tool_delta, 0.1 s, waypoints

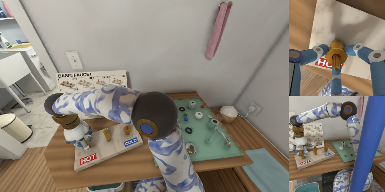R -278 497 263, 0 100 0, 98 0 21, 31, tips 0 -24 146, 20 12 146, -21 11 146. Base. Camera 570, 0 62 78, 100 0 0

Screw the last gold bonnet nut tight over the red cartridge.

R500500496500500499486t500514495i485491493m517489491 B500500500
